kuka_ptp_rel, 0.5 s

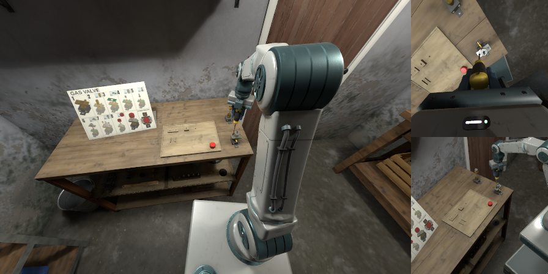R joints -16 19 -16 100 6 62 21, 542 31 224, 0 0 -100, -37 -93 0, 33. Torso joints 523. Camera 0 155 691, 64 5 -77, 7 -100 0

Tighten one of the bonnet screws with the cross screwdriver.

PTP_REL {A1 9.73, A2 -0.26, A3 11.45, A4 -0.34, A5 -4.11, A6 0.04, A7 -60.91}
GRIP(23.3)
